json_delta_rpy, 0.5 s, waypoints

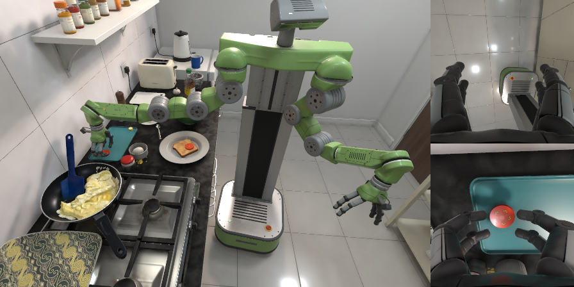R 225 -814 23, 2 -5 -100, -99 -13 -1, 44, tips 19 -30 131, 18 30 130, -18 30 131, -18 -29 130. L 379 370 72, 19 -16 -97, 7 -98 18, 126, tips 18 74 147, 18 -74 147, -18 -74 147, -18 74 147. Base. Camera 992 -84 848, -75 -14 -65, -20 98 2

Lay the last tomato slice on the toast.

{"right": {"position": {"x": -16.4, "y": 12.0, "z": -19.8}, "rotation": {"roll": 2.8, "pitch": 0.8, "yaw": 0.0}, "grip": 0.32, "thumb": {"thumb_x": 0.0, "thumb_y": 2.9, "thumb_z": -0.5}, "index": {"index_x": 0.0, "index_y": -3.1, "index_z": 0.0}, "middle": {"middle_x": 0.0, "middle_y": -2.5, "middle_z": -0.3}, "ring": {"ring_x": 0.0, "ring_y": 2.0, "ring_z": 0.4}}, "left": {"position": {"x": -0.2, "y": 0.9, "z": -0.4}, "rotation": {"roll": 0.1, "pitch": 0.0, "yaw": 0.0}}, "base": {"forward": -0.1, "left": 0.1, "turn_left": 0.0}}
